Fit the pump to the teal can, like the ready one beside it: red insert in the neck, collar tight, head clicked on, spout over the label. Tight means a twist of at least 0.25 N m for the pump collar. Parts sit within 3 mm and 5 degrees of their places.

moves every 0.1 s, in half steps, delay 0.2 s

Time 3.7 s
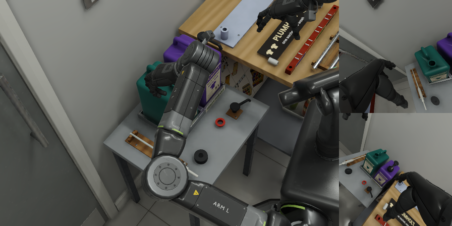C556 R564740482500600500409500541096t515488623i523606624m506606625r490540566l479539560e661706456 L480741432500600500591500459096t515512623i523394624m506394625r489459582l478458588e479710347

Lr500500498l500500492
R497502497t500503501i500494501m500497500 L499502498500502500500t500498501i500506501m500503500r500500497l500499496
R485526492500494500500t500508501i500489501m500492500 L499516496500510500500t500492501i500511501m500508500
R470554488500488500500t500512501i501486501m500488500 L496534495500522500500t500489501i501514501m500512500
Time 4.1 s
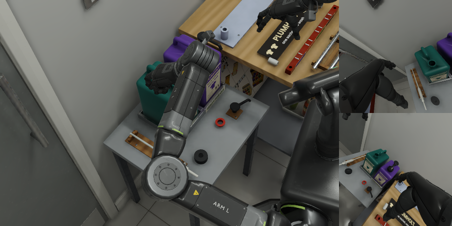C556 R564740482500600500409500541096t515488623i523604625m506606625r490540566l479539560e661706456 L480741432500600500591500459096t515512623i523396625m506394625r490460569l479462562e479710347

R456582483500482500500t500512500i501488500m500488500 L494552493500534500500t500488501i501512500m500512500
R447598482500478500500t500512500i500489500m500488500 L492562494500540500500t500488500i500511500m500512500
R443604483500476500500t500512500i500489500m500488500 L492566494500542500500t500488500i500511500m500512500
R443604483500476500500t500507500i500496500m501489500 L494566493502542499500t500488500i500511500m500512500
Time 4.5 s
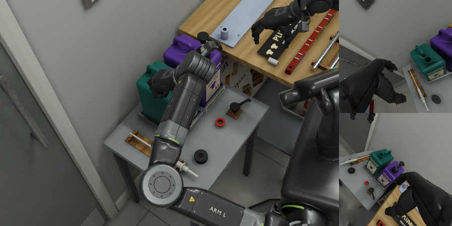C556 R557754480500600499405500532070t515503624i524587626m506591625r490540566l479539560e657708463 L479750431500600499582500442071t515497625i524413626m506410625r490460567l478461560e475717342

R446604484502476501500t500505500i500496500m501495500 L496566493502542499500t500489500i500505500m500512500
R445604480502476501500t500504500m500497500 L496566493500542500500t500491500i500505500m500505500e482550464
R446604478501478502500l500501499 L496566493500542500500t500497500m500504500e486544466
R445604476500478500500t500501500l500501500 L494566493500542500500t500497500
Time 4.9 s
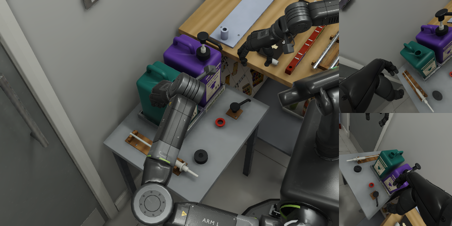C556 R546775477500600500401500516054t515512624i524580626m507581625r490540566l479539560e647712477 L478763430500600500562500422045t515483625i524423626m506424625r490460566l478461560e471727336

R448604477501478502500t500502500i500499500m500498500 L494566493502544499500t500497499i500503499m500503499r500500499l501500499
R448604479502478501500t500501500i500500499m500499500 L496566493500544500500t500499500i500501500m500501500l501500500
R447604480502476501500i500500499 L495566491500542500500
R445604480500476500500i500501500 L496564493500542500500i500499500
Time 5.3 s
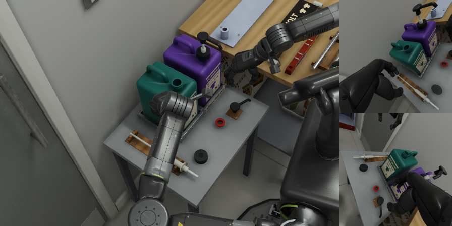C556 R536795473500600500400500501050t515514624i524579625m506579625r490540566l479539560e634726490 L477776430500600500537500407039t515480624i524427625m506426625r490460566l479461559e469736330

R447604480500476500500 L494566493502542499500
R447604480501478502500 L496566493502544499500
R453604482502480501500 L495566491500544500500
R461598486502484501500 L495564491500542500500
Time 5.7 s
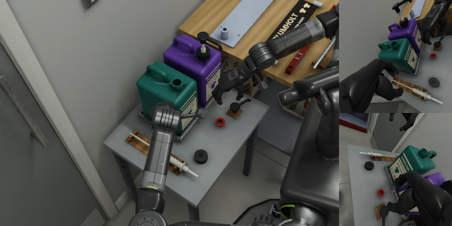C556 R525816469500600499401500485050t515514624i524580625m506579625r490540566l479539560e621747496 L476789429500600500510500400040t515481625i524426625m506426625r490460566l479461559e469746326

R476584490502490499500 L496564493500542500500
R490566494 L496566493500542500500e507538509
R499538498 L496566493500544500500
R502514499501500502500 L496566493500544500500
